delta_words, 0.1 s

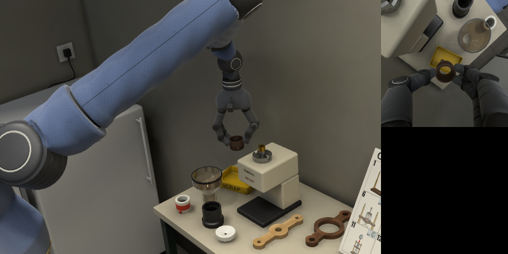R 53 823 1536, 0 100 -1, -97 0 25, 37, tips 0 -30 176, 15 30 178, -15 29 178. Camera 1008, -5 45 89, 99 12 0

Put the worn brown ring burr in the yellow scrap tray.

R left 3 down 51 away 7 tipaway 1 cw 6 close 15t500512497i500489497m500491498
